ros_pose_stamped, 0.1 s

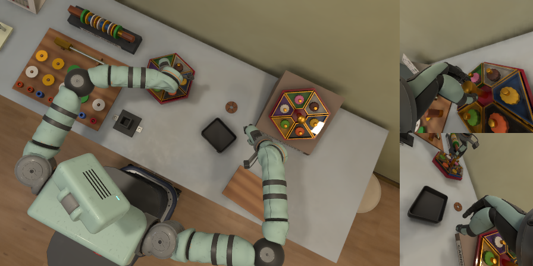R 543 -328 152, 0 1 -100, 70 72 0, 10, tips 12 23 104, 13 56 105, 5 36 62. L 642 68 100, 1 0 -100, -66 -76 0, 28, tips 13 -18 104, 18 -59 105, 3 -59 105. Base. Camera 302 -224 1279, 15 5 -99, 46 -89 2
right_pose: {position: {x: 0.5429, y: -0.3281, z: 0.1516}, orientation: {x: -0.377, y: -0.926, z: -0.002, w: 0.003}}
right_gripper: {position: 0.0104}
right_thumb: {thumb_x: 0.0124, thumb_y: 0.0231, thumb_z: 0.1044}
right_index: {index_x: 0.0132, index_y: 0.0559, index_z: 0.1049}
right_middle: {middle_x: 0.0048, middle_y: 0.0362, middle_z: 0.0623}
left_pose: {position: {x: 0.6417, y: 0.0676, z: 0.0998}, orientation: {x: 0.937, y: -0.350, z: 0.004, w: 0.001}}
left_gripper: {position: 0.0283}
left_thumb: {thumb_x: 0.0133, thumb_y: -0.0183, thumb_z: 0.1042}
left_index: {index_x: 0.0181, index_y: -0.0593, index_z: 0.1054}
left_middle: {middle_x: 0.0035, middle_y: -0.0593, middle_z: 0.1054}
base: {forward: 0.0000, left: 0.0000, turn_left: 0.000}

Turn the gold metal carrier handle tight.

right_pose: {position: {x: 0.5428, y: -0.3277, z: 0.1519}, orientation: {x: -0.377, y: -0.926, z: -0.002, w: 0.003}}
right_gripper: {position: 0.0106}
right_thumb: {thumb_x: 0.0125, thumb_y: 0.0229, thumb_z: 0.1045}
right_index: {index_x: 0.0131, index_y: 0.0557, index_z: 0.1049}
right_middle: {middle_x: 0.0047, middle_y: 0.0363, middle_z: 0.0625}
left_pose: {position: {x: 0.6413, y: 0.0676, z: 0.0995}, orientation: {x: 0.936, y: -0.351, z: 0.002, w: 0.001}}
left_gripper: {position: 0.0121}
left_thumb: {thumb_x: 0.0133, thumb_y: -0.0262, thumb_z: 0.1033}
left_index: {index_x: 0.0172, index_y: -0.0543, index_z: 0.1046}
left_middle: {middle_x: 0.0035, middle_y: -0.0556, middle_z: 0.1053}
base: {forward: -0.0001, left: 0.0001, turn_left: 0.000}
